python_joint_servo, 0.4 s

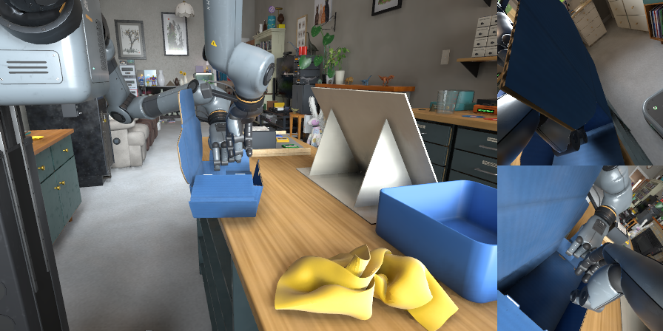R joints 117 59 -132 132 127 -6 -36, 411 -58 921, 0 1 -100, 9 100 1, 27, tips 16 32 124, 26 77 126, 6 74 126, -12 36 114. L joints 6 42 -31 127 67 -72 -42, 391 75 845, 0 -7 -100, 0 100 -7, 0, tips 16 -37 107, 24 -50 109, 6 -45 63, -13 -42 57. Torso joints 676. Base. Camera 250 -754 1096, 25 93 -27, 96 -27 -1
right.servo_j([2.050, 1.030, -2.305, 2.296, 2.209, -0.113, -0.625])
right.gripper.move(0.027)
right.move_thumb(0.016, 0.032, 0.124)
right.move_index(0.026, 0.077, 0.126)
right.move_middle(0.006, 0.074, 0.126)
right.move_ring(-0.012, 0.036, 0.114)
left.servo_j([0.111, 0.738, -0.546, 2.217, 1.175, -1.263, -0.727])
left.gripper.move(0.000)
left.move_thumb(0.016, -0.037, 0.107)
left.move_index(0.024, -0.050, 0.109)
left.move_middle(0.006, -0.045, 0.063)
left.move_ring(-0.013, -0.042, 0.057)
torso.move(0.676)
base.move(0.000, 0.000, 0.000)

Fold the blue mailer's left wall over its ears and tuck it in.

right.servo_j([2.119, 0.972, -2.369, 2.309, 2.219, -0.044, -0.578])
right.gripper.move(0.026)
right.move_index(0.026, 0.078, 0.126)
right.move_middle(0.006, 0.073, 0.126)
left.servo_j([0.108, 0.739, -0.545, 2.214, 1.174, -1.258, -0.733])
left.move_thumb(0.022, -0.059, 0.093)
left.move_index(0.023, -0.029, 0.090)
left.move_ring(-0.013, -0.041, 0.058)
